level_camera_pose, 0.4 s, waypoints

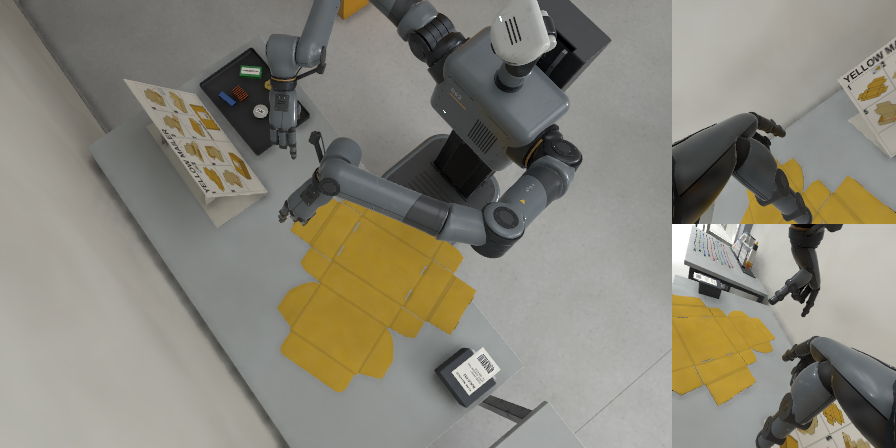R -113 1213 517, 4 99 -14, -14 -14 -98, 79, tips 17 -13 122, 29 105 124, 6 61 108, -14 63 114. L -78 1168 308, 0 100 0, 77 0 64, 71, tips 17 13 122, 29 -105 124, 6 -44 75, -13 -40 67. Base. Camera 1511, 0 97 22, 100 0 0
R472803379504599486486486402079t500500500i500500500m500500500r500500500 L480792327500600500577500564071t500500500i500500500m500500500r500500500 B500500500

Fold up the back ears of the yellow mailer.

R472803379504599486486486402071m500482467r501477455 Lm500501500
